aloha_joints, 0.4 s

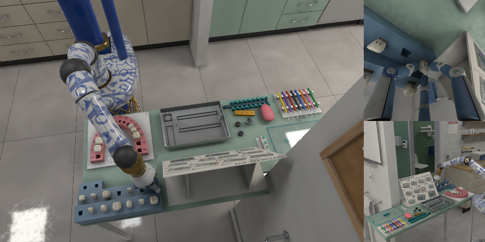R joints -3 51 22 64 -8 56 -74, 668 198 71, 14 21 -97, -7 98 20, 26, tips 0 -21 146, 18 11 146, -18 10 146. Torso joints 541. Base. Camera 944 253 1030, -48 11 -87, 21 98 0
[-0.053, 0.895, 0.375, 1.119, -0.147, 0.970, -1.289, 0.18, 0.000, -0.021, 0.146, 0.018, 0.011, 0.146, -0.018, 0.010, 0.146, 0.541, 0.000, 0.000, 0.000]

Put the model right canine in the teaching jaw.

[-0.053, 0.900, 0.374, 1.127, -0.148, 0.956, -1.289, 0.16, 0.000, -0.019, 0.146, 0.016, 0.010, 0.146, -0.016, 0.009, 0.146, 0.541, 0.000, 0.000, 0.000]
